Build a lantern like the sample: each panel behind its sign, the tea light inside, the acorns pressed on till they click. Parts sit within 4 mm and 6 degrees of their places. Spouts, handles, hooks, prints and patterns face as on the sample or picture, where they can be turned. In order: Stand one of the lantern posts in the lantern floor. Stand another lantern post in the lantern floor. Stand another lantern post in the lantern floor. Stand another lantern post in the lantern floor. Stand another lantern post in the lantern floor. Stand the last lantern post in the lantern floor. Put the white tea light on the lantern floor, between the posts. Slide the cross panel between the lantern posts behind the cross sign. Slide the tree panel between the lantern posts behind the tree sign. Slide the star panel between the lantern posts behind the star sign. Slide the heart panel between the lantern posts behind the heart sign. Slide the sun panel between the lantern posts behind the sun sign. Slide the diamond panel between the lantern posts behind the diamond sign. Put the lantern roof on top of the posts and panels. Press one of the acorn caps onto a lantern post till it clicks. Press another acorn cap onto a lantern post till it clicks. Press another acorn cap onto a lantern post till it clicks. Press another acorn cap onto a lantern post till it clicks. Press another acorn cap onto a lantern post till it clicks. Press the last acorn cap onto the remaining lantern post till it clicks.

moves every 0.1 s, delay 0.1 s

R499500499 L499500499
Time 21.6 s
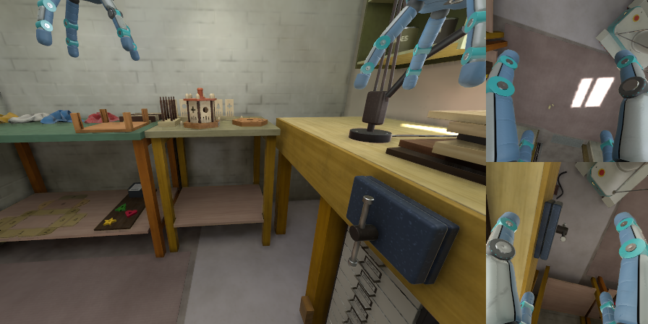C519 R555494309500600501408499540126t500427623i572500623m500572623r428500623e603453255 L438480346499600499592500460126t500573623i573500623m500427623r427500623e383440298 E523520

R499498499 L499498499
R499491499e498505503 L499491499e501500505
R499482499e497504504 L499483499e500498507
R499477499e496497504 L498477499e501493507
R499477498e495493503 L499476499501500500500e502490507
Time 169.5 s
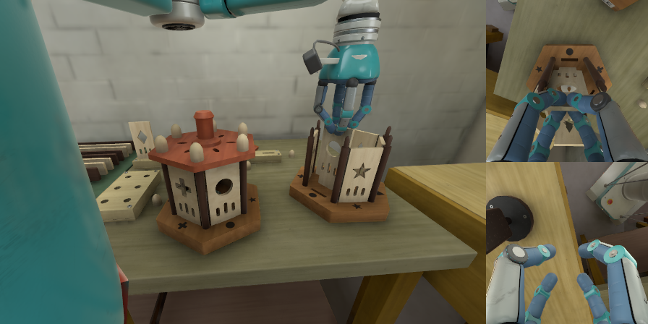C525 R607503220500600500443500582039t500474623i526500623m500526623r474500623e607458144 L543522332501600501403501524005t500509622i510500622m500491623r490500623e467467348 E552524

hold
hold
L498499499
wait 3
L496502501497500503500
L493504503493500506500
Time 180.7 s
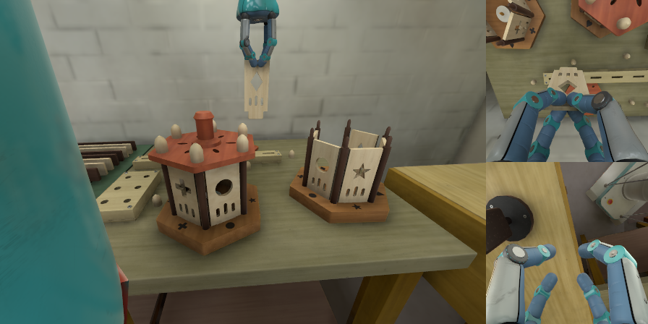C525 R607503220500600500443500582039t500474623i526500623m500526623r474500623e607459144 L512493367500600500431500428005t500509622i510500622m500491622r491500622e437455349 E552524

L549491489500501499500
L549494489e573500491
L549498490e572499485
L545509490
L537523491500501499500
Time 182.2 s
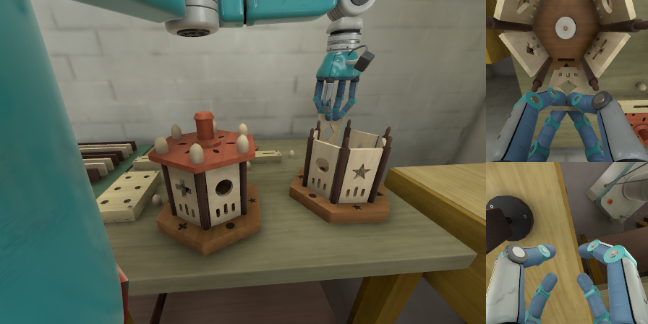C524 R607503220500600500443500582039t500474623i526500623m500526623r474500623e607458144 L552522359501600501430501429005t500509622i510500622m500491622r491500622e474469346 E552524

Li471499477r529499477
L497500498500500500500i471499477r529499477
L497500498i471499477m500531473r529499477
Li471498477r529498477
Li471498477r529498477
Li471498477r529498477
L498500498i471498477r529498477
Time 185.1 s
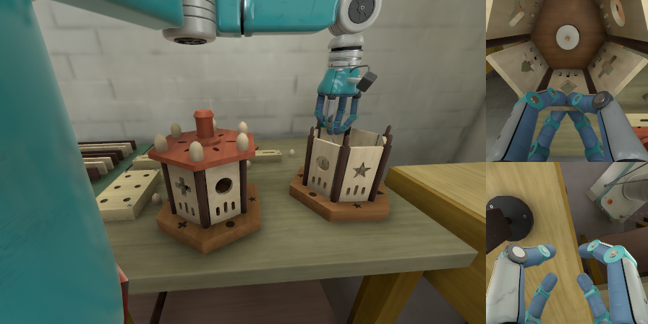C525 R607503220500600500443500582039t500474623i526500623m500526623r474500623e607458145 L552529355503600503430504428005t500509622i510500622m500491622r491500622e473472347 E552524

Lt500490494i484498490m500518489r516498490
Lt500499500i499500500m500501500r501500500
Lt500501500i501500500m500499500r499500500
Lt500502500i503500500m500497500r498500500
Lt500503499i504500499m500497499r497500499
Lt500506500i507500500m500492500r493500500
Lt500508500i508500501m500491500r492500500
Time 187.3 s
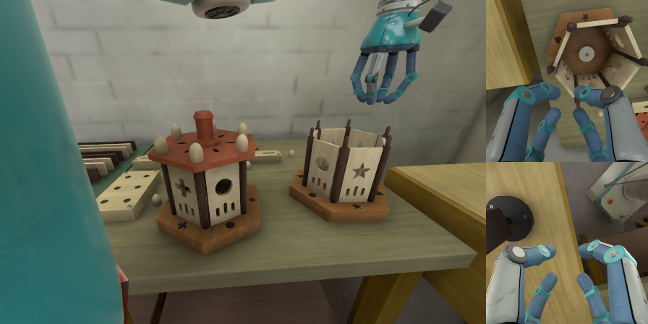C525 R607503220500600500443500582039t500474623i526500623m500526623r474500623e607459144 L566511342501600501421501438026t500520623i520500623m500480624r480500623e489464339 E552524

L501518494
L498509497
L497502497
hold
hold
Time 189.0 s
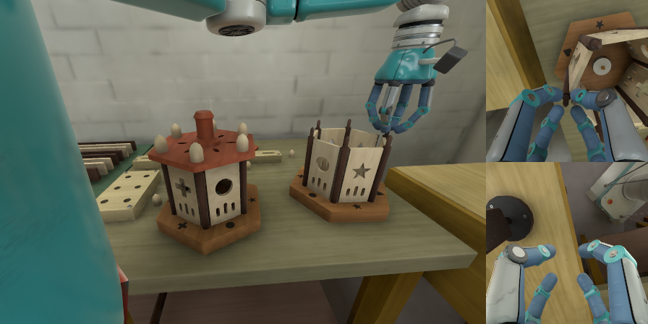C525 R607503220500600500443500582039t500474623i526500623m500526623r474500623e607459144 L571524338500600500419500441014t500514623i515500623m500486624r486500624e493471336 E552524

L497500495t500495500i494500499m500507499r506500499
Lt500495500i494500499m500507499r506500499
Lt500499499i494500499m500501499r501500499
Lt500497498i496500498m500505497r504500498
Lt500493496i491500494m500512493r511500494
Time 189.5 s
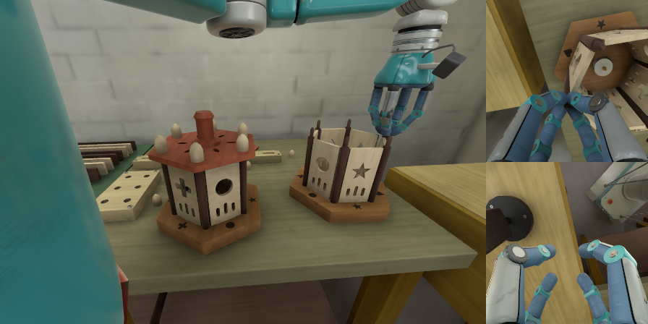C525 R607503220500600500443500582039t500474623i526500623m500526623r474500623e607459145 L571525338500600500419500441004t500509623i508500624m500491624r490500624e493471336 E552524

Lt500489494i486500491m500517490r517500490
Lt500491495i489500493m500514492r513500492
Lr512500493
hold
hold
hold
L498499494
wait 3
L495499497
L494499499t500491495i488500493m500514492r513500492
L494499498
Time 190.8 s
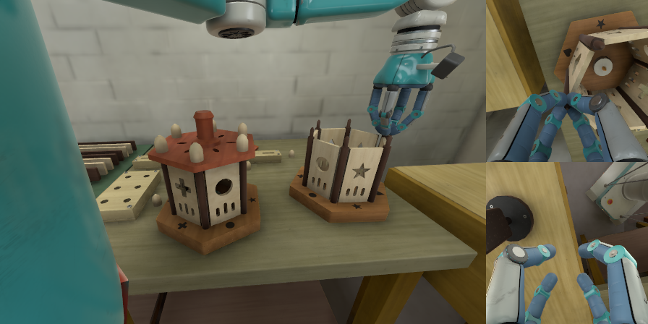C525 R607503220500600500443500582039t500474623i526500623m500526623r474500623e607459144 L571525339500600500419500441002t500508623i508500623m500493623r492500623e493471336 E552524

L496499496
hold
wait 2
L498499496
hold
hold
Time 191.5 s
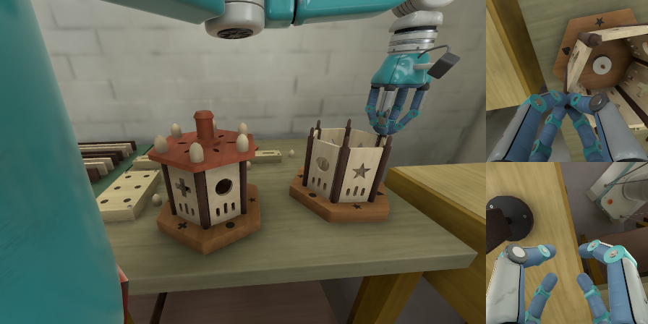C525 R607503220500600500443500582039t500474623i526500623m500526623r474500623e607459144 L571525340500600500419500441002t500508623i508500623m500493623r492500623e493471337 E552524

hold
Lt500495498i494500497m500507497r507500497
Lt500501500i499500500m500501500r501500500
Lt500502500i502500500m500499500r499500500
Lt500503499i503500499m500498499r498500499
Lt500503499i504500499m500496499r497500499
Lt500507500i508500500m500490499r492500499
Lt500515501i515500501m500483500r484500500
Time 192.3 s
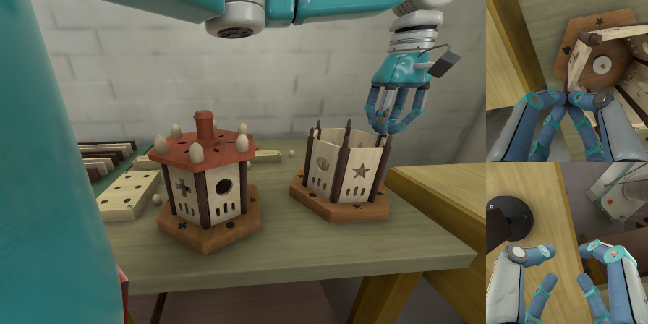C525 R607503220500600500443500582039t500474623i526500623m500526623r474500623e607459144 L571525340500600500419500441009t500512623i511500622m500489623r489500623e493471337 E552524

Lt500521500i522500500m500478500r478500500
Lt500517500i518500500m500482500
Li512500500r488500500
hold
hold
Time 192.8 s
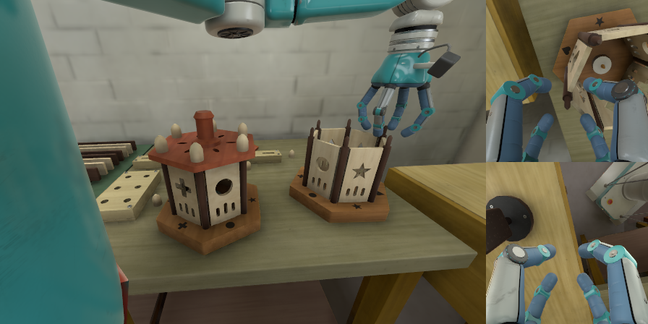C525 R607503220500600500443500582039t500474623i526500623m500526623r474500623e607459144 L571525340500600500419500441054t500534623i533500623m500467623r467500623e493471337 E552524

hold
hold
L497494494
L497483494e517492487
L492474500
L484470508
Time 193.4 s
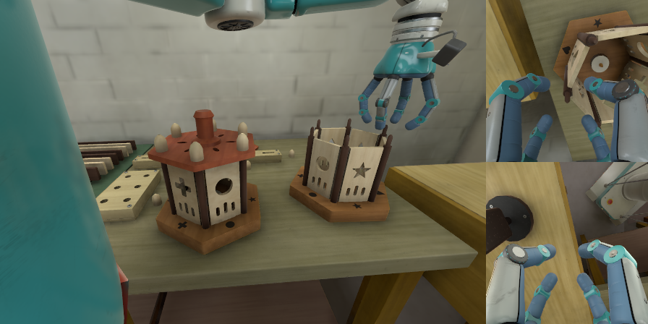C525 R607503220500600500443500582039t500474623i526500623m500526623r474500623e607458145 L570519340500600500419500441056t500535623i534500623m500465623r465500623e493468337 E552524

L473477518500500500500
L464490527500499500500
L460502532
L459507533500500500500
L459508534500499500500e485506507
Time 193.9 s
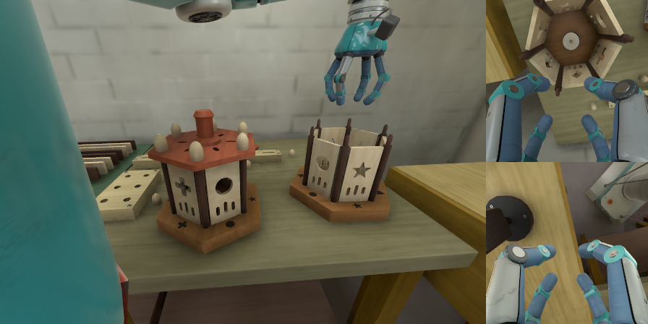C525 R607503220500600500443500582039t500474623i526500623m500526623r474500623e607458144 L555512354500600500420500440056t500535623i534500623m500465623r465500623e479464344 E552524

L460509534e487504505
L460510534500499500500
L460510534500499500500
L459509534500499500500
L459509533
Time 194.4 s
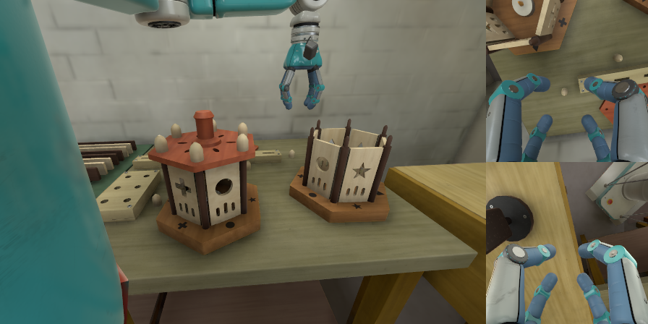C525 R607503220500600500443500582039t500474623i526500623m500526623r474500623e607459144 L534517374500600500421500439056t500535623i534500623m500465623r465500623e460465350 E552524

L460510533500499499500
L460510534500498499500
L460510534
L460510533501499500500
L460513532e515507501
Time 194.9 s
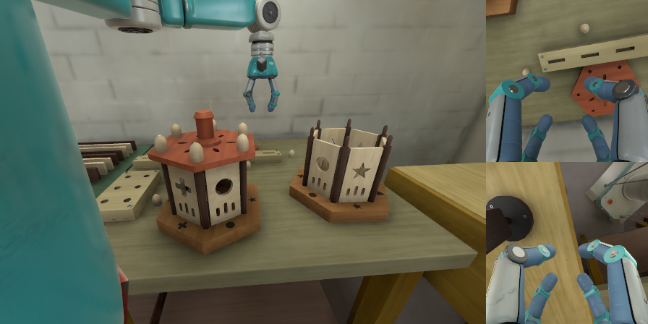C525 R607503220500600500443500582039t500474623i526500623m500526623r474500623e607459144 L513522394501600500422500438056t500535623i534500623m500465623r465500623e447467351 E552524

L460515532500499500500e522510501
L464519529
L469528522
L478531514
L489527504
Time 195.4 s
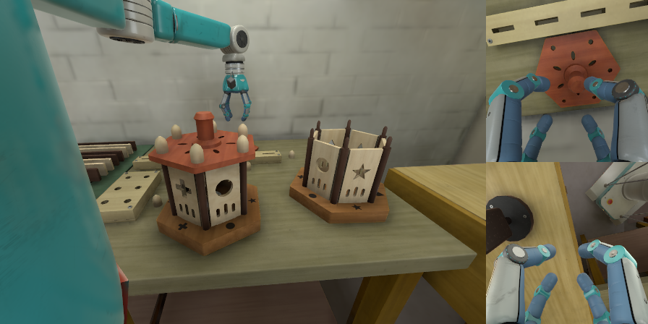C525 R607503220500600500443500582039t500474623i526500623m500526623r474500623e607459144 L495534411500600499423500437056t500535623i534500623m500465623r465500623e444471351 E552524

L496519498
L499509495
hold
hold
L500509493t500496500i496500500m500504500r504500500
L499518493t500495500m500505500r505500500
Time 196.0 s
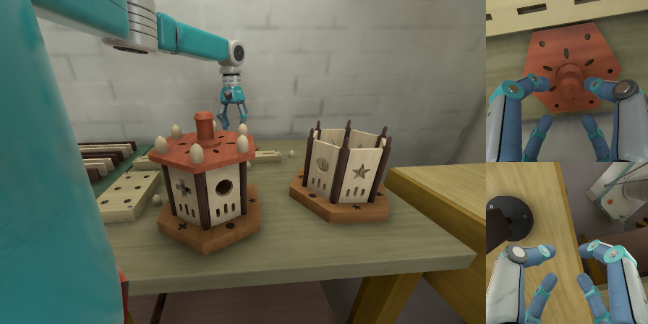C525 R607503220500600500443500582039t500474623i526500623m500526623r474500623e607459144 L493540412500600500423500436056t500535623i534500623m500465623r465500623e445476351 E552524

L499522493t500495500i495500500
L498521493t500495500i495500500m500505500r505500500
L498519492t500495500i495500500m500505500r504500500
L499515493t500495500i495500500m500505500r504500500
L500509493499501500500t500495500i495500500m500505500r504500500
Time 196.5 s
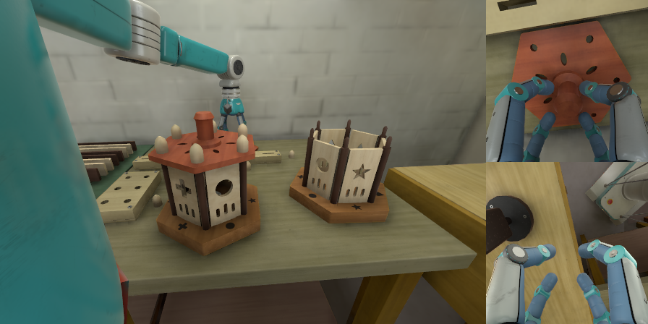C525 R607503220500600500443500582039t500474623i526500623m500526623r474500623e607459144 L492550412500600500423500436042t500527623i528500623m500472623r471500623e446481351 E552524

Lt500495500i495500500m500505500r504500500
L501500491t500495500i495500500m500505500r504500500
Lt500495500i495500500m500505500r504500500
Lt500495500i495500500m500505500r504500500
Lt500495500i495500500m500505500r505500500
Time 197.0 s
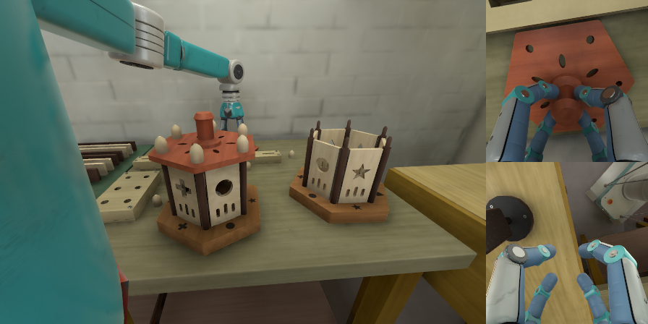C525 R607503220500600500443500582039t500474623i526500623m500526623r474500623e607459144 L492552412499600499424499435027t500520623i521500623m500479623r477500623e447482351 E552524

Lt500500499i499500500m500500499r505500500
Lt500500499m500500499r505500500
Lt500494497i493500497m500508497r505500498
L501499491t500485494i481500491m500520492r516500492
L501492492t500481491i475500486m500525487r522500487
L501481493
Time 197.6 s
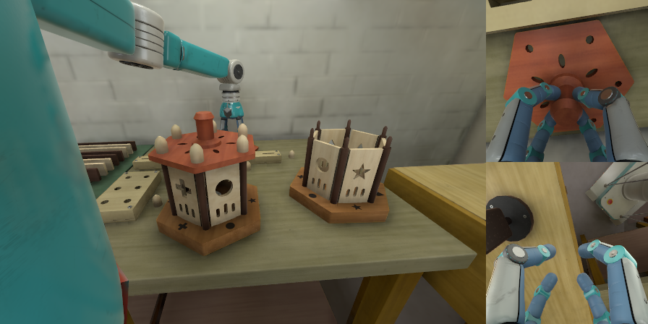C525 R607503220500600500443500582039t500474623i526500623m500526623r474500623e607459144 L492552412499600499424499436023t500517623i518500623m500481623r482500623e447482351 E552524

L501467492501501499500t500484491i477500487
L501456490t500483491i476500486m500526485r522500487
L505451486t500481489i473500483m500528482r525500484e519482502
L511453481t500479488i471500481m500531480r527500482e521481501
L519459473t500478487i470500480m500532479r529500481
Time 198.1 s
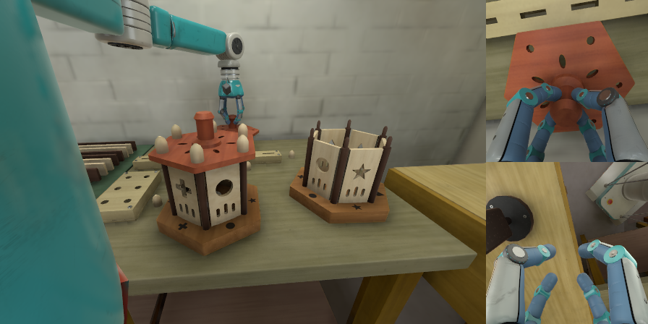C525 R607503220500600499443500582039t500474623i526500623m500526623r474500623e607459144 L493533411500600500424500435022t500516623i517500623m500481623r482500622e442472351 E552524

L524466467r528500481
L527474463500501500500
L530480461
L531485460
L531488459
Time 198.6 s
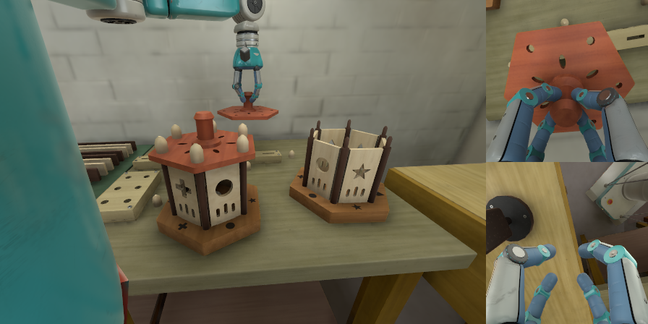C525 R607503220500600500443500582039t500474623i526500623m500526623r474500623e607459144 L507515393499600500422500437022t500516623i517500623m500481623r482500622e441464351 E552524

L532488459500501499500e540499501
L532488459
L532488459
L532489458499501500500
L532489459
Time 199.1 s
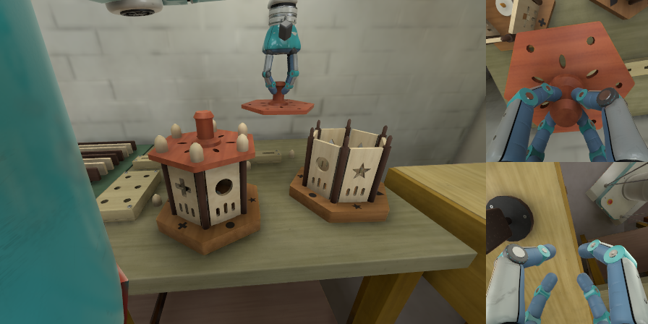C525 R607503220500600500443500582039t500474623i526500623m500526623r474500623e607459145 L525508371500600501422500438022t500516623i517500623m500481623r482500622e449461351 E552524

L532489459
L532491458500501499500
L532495458e550500488
L530504461
L526513467
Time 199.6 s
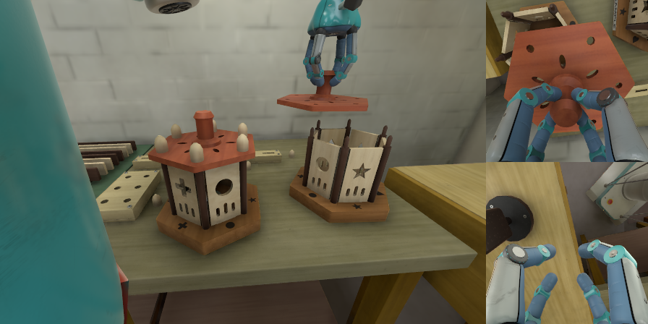C525 R607503220500600500443500582039t500474623i526500623m500526623r474500623e607459144 L544503349500600501421500439022t500516623i517500623m500481623r482500622e467459348 E552524

L515520479499501500500
L505521492
L499513498
L497504499500500499500
hold
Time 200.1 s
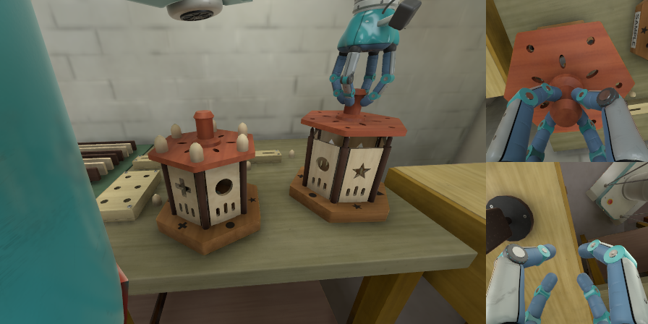C525 R607503220500600500443500582039t500474623i526500623m500526623r474500623e607459144 L552511339499600500420500440022t500516623i517500623m500481623r482500622e475463345 E552524

L498500499i470499479m501532479r528499481
hold
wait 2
L498501499
hold
Li470499479m501532479r528499481
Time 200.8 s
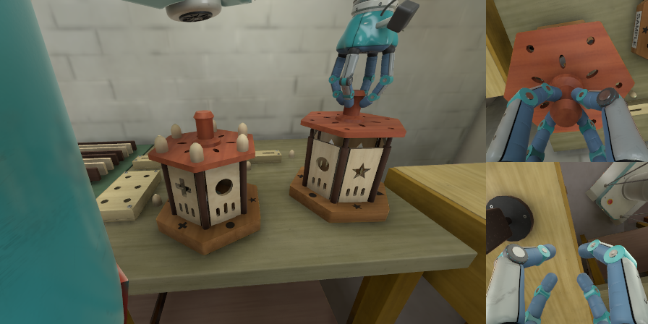C525 R607503220500600500443500582039t500474623i526500623m500526623r474500623e607459144 L552511339500600500420500440022t500516623i517500623m500481623r482500622e475464346 E552524

Li470499479m501532479r528499481
Li470499479m501532479r528499481
L498500498500499499500i470499479m501532479r528499481
L497500498499498498500i470499479m501532479r528499481
Li470499479m501532479r528499481
Li470499479m501532479r528498481
Li470498479m501532479r528498481
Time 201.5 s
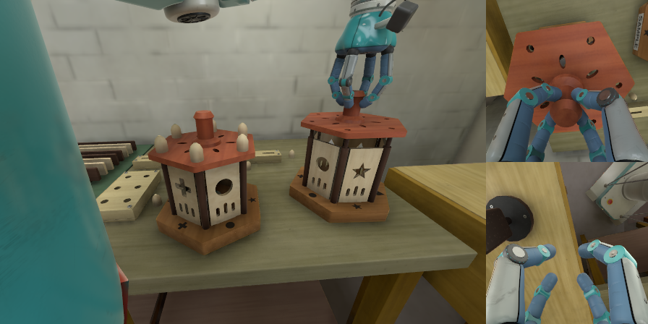C525 R607503220500600500443500582039t500474623i526500623m500526623r474500623e607459144 L551512339502600500421501438022t500516623i517500623m500481623r482500622e474464346 E552524

Li470498479m501532479r528498481
Li470498479m501532479r528498481
L498501499i470498479m501532479r528498481
L500502499i470498479m501532479r528498481
L500504500i470498479m501532479r528498481
L499505500i470498479m501532479r528498481
L498506499i470498479m501532479r528498481
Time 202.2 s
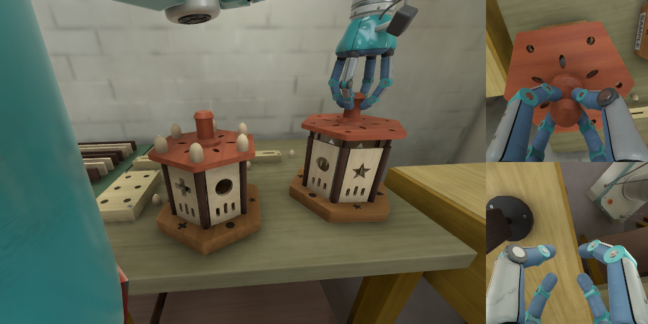C525 R607503220500600500443500582039t500474623i526500623m500526623r474500623e607459144 L552513339502600500421501438022t500516623i517500623m500481623r482500622e474464346 E552524

L498508498i470498479m501532479r528498481
L498509498i470498479m501532479r528498481
L498509499i470498479m502532479r528498481
L498506499i470498480m502532479r528498481
Li470498480m502532479r528498481
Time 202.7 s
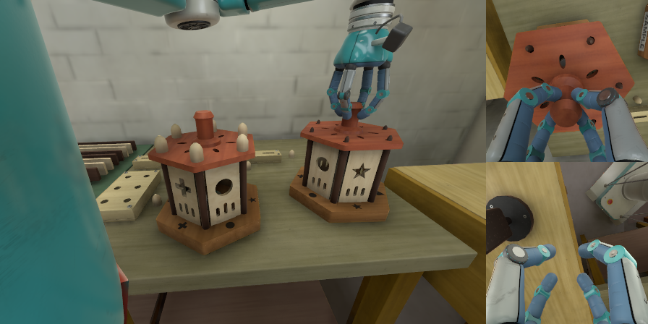C525 R607503220500600500443500582039t500474623i526500623m500526623r474500623e607459144 L552517339502600500421501438022t500516623i517500623m500481623r482500622e474467346 E552524

Li470498480m502532479r528498481
L498501499i470498479m502532479r528498481
Li470498479m502532479r528498481
Lt500489495i483499492m501518492r516499492
Lt500500501i499500500m500501500r501500500
Lt500501500i501500500m500499500r499500500
Lt500502500i502500500m500498500r498500500
Lt500503499i503500499m500497499r497500499
Lt500509499i508500499m500493499r492500499
Lt500509500i508500500m500492500r491500501
Lm500496500r495500501
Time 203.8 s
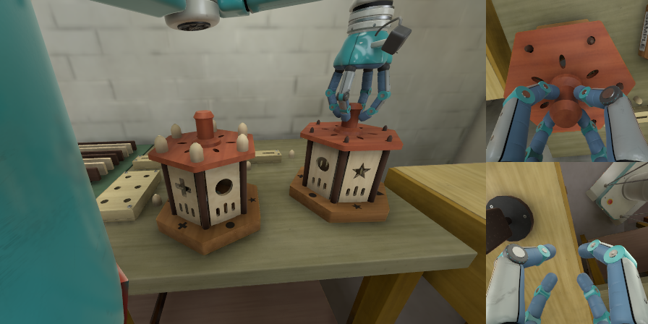C525 R607503220500600500443500582039t500474623i526500623m500526623r474500623e607459144 L552517340502600500421501438031t500521623i522500623m500477623r478500622e474467346 E552524

hold
Li501500500
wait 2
L498494498
L498483498
L497475503500498499500
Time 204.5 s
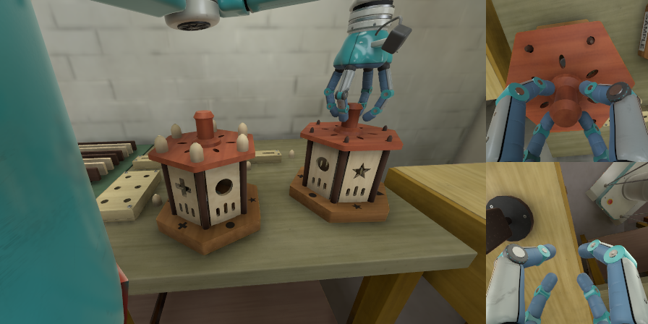C525 R607503220500600500443500582039t500474623i526500623m500526623r474500623e607459144 L552516339502600500421501438042t500528623i527500623m500472623r473500623e474466346 E552524

L495472511500495499500
L492482523500492500500
L490502536501488499500
L489518543501486499500
L487524544501485499500e510513499
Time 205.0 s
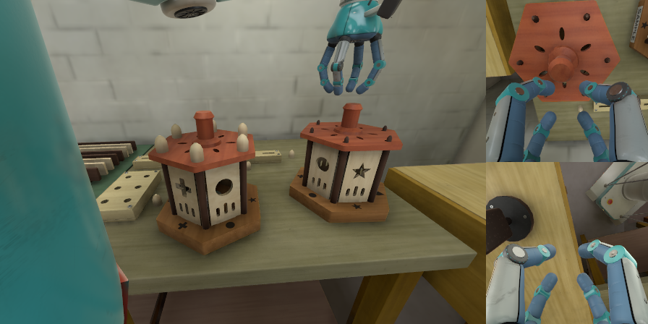C524 R607503220500600500443500582039t500474623i526500623m500526623r474500623e607459145 L550507350503600501429502429042t500528623i528500623m500472623r473500623e471462347 E552524

L488526543501485498500e513513497
L488526542502485498500
L489528540502486498500
L490530536501487498500
L491532532501487498500
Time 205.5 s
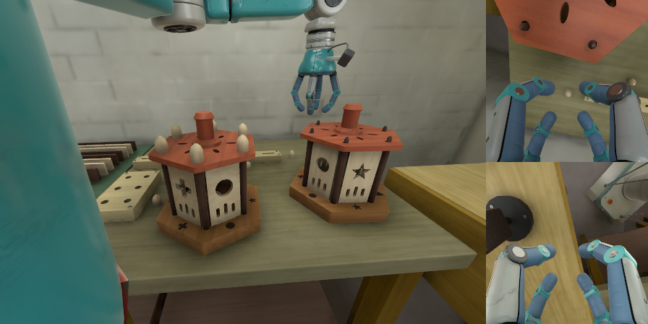C525 R607503220500600500443500582039t500474623i526500623m500526623r474500623e607459144 L545521374504600504452505412042t500528623i528500623m500472623r473500623e468468348 E552524

L493534528501488498500
L495537521501489498500
L498540512501490498500
L500536502501493498500
L502528491500498498500
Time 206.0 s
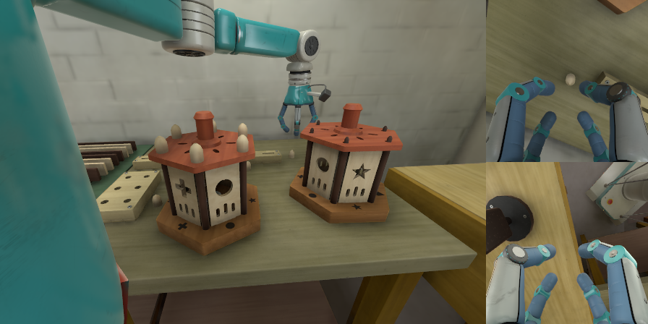C525 R607503220500600500443500582039t500474623i526500623m500526623r474500623e607459144 L542541392505600506477508403042t500528623i528500623m500472623r473500623e473478346 E552524

L504517485500502498500
hold
L505499481
hold
hold
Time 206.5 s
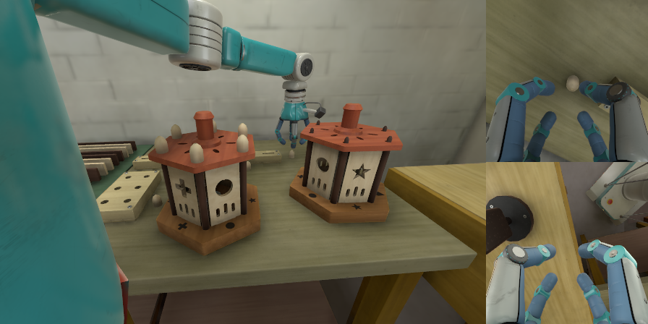C525 R607503220500600500443500582039t500474623i526500623m500526623r474500623e607459144 L541550395505600508484508402042t500528623i528500623m500472623r473500623e475483345 E552524

L506507478t500494500i495500500m500505500r505500500
L506516475500505498500
L506519476t500494500m500505500r505500500
L505514480t500494500i495500500m500505500r505500500
L505508482499505499500t500494500i495500500m500505500r505500500
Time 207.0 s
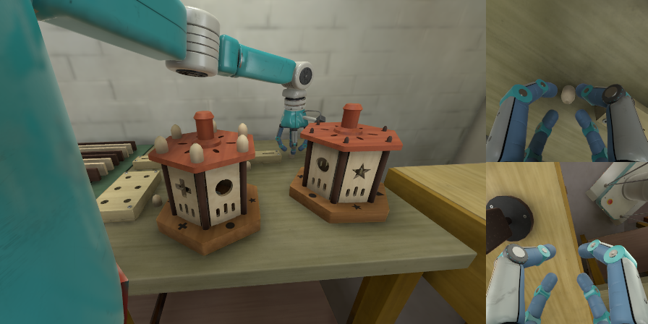C525 R607503220500600500443500582039t500474623i526500623m500526623r474500623e607459144 L541556393506599508484509402032t500522623i523500623m500476623r477500623e474486345 E552524

Lt500494500i495500500m500505500r505500500
Lt500494500i495500500m500505500r505500500
Lt500494500i495500500m500505500r505500500
L506497481t500494500i495500500m500505500r505500500
Lt500494500i495500500m500505500r506500500
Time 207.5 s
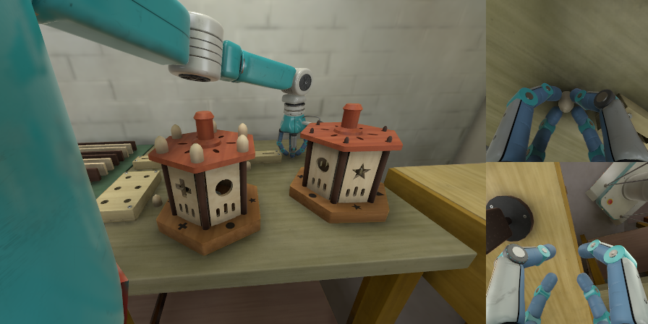C525 R607503220500600500443500582039t500474623i526500623m500526623r474500623e607459144 L540558393506600508485508402017t500513624i517500623m500483623r484500623e476488344 E552524

Lt500500499i495500500m500500499r506500500
Lt500497498i498500499m500504498r502500499
Lt500487493i486500492m500518491r515500491
L506496481t500478487i473500482m500529482r527500481
L505488482t500474481i467500473m500536473r534500472
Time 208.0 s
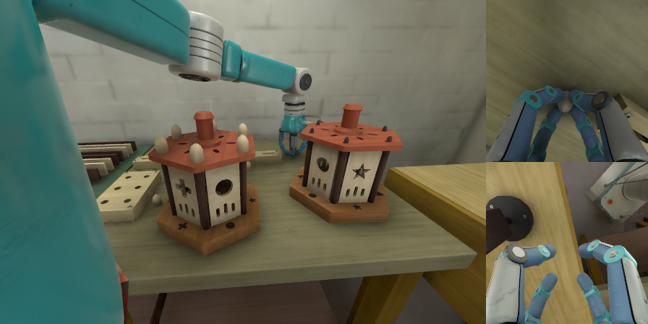C525 R607503220500600500443500582039t500474623i526500623m500526623r474500623e607459144 L541558393506600508485508402013t500511624i513500623m500484623r487500624e476488344 E552524

L505478482500506499500t500475482r532500474
L508466478500510499500m500535473e518486494
L511457472500514499500i469500475m500536472e516481496
L515454466500516499500m500535473e519482495
L517458460500517499500e521485494
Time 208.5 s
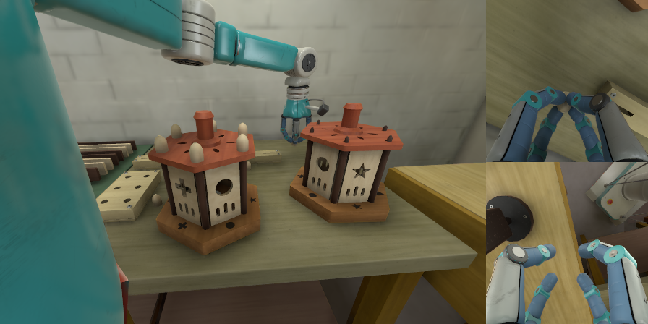C525 R607503220500600499443500582039t500474623i526500623m500526623r474500623e607459144 L542545390506599508478509403010t500508623i512500622m500485623r489500622e471480347 E552524

L518460459500516500500
L519462459500515500500
L519464459500515500500
L519466459500514500500
L519469459500513500500
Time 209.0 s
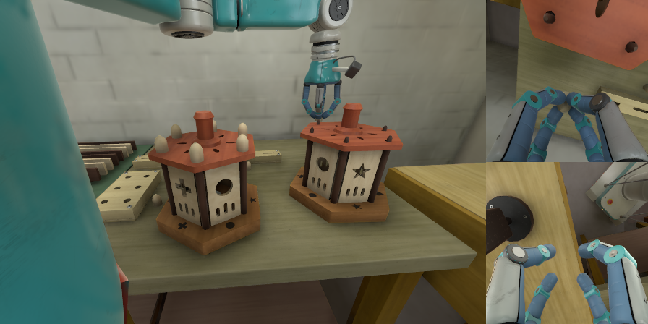C525 R607503220500600500443500582039t500474623i526500623m500526623r474500623e607459144 L552522372508599507453510412010t500508623i512500622m500485623r489500622e472469347 E552524

L518476462500512500500
L512493473499509500500
L505510486499505500500
L500512495
L498505498500501499500
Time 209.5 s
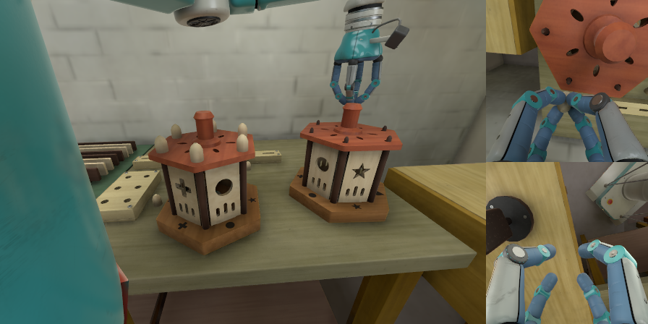C524 R607503220500600500443500582039t500474623i526500623m500526623r474500623e607459145 L561515357509600504438509422010t500508623i512500622m500485623r489500622e479466345 E552524

Lt500477484i469499475m500536472r531499475
Li469499475r531499475
Li469499475r531499475
Li469498475r531498475
Li469498475r531498475
L497501500i469498475r531498475
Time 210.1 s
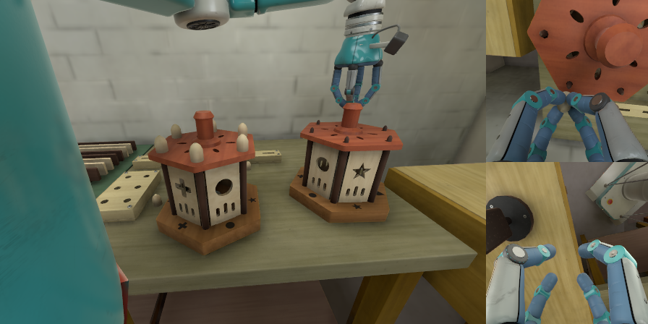C525 R607503220500600500443500582039t500474623i526500623m500526623r474500623e607459144 L561516357509599504437509423010t500508623i512500622m500485623r489500622e478467345 E552524

Li469498475r531498475
Li469498475r531498475
L498500498i469498475r531498475
Li469498475r531498475
L497502496502500498500i469498475r531498475
L496505492504500494500i469498475m501536472r531498475e506504498
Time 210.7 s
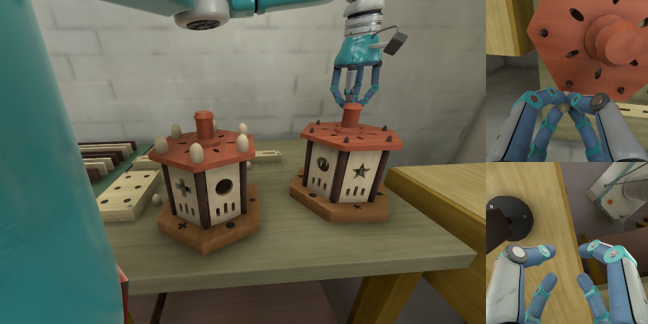C525 R607503220500600500443500582039t500474623i526500623m500526623r474500623e607459144 L561516357510599505437510423010t500508623i512500622m500485623r489500622e478467345 E552524

L496507492504499494500i469498475m501536472r531498475
L497506495502500496500i469498475m501536472r531498475
L498507497i469498475m501536472r531498475
L498506498i469498475m501536472r531498475
L498504498i469497475r531497475
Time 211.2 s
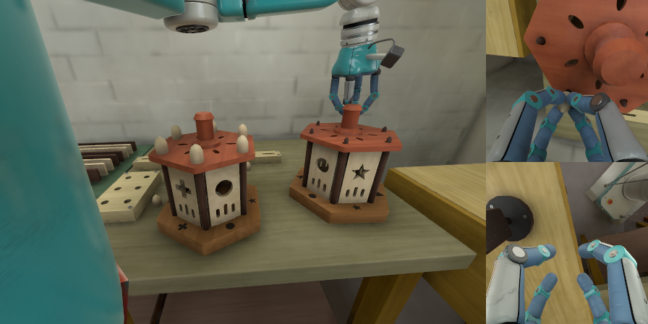C525 R607504220500600500443500582039t500474623i526500623m500526623r474500623e607459144 L560520355516598509438518423010t500508623i512500622m500485623r489500622e474468346 E552524

Li469497475r531497475
Li469497475r531497475
Li469497475m501536471r531497475
Li469497475m501536471r531497475
Li469497475m501536471r531497475
Li469497475m501536472r531497475
Li469497475m501536471r531497475
Lt500478484i469497475m501536471r531497475
L498500498i469497475m501536471r531497475
Li469497475m501536471r531497475
Li469497475m501536471r531497475
Li469497475m501536471r531497475
L497504499i469497475m501536471r531497475
L496508499i469497475m501536471r531497475
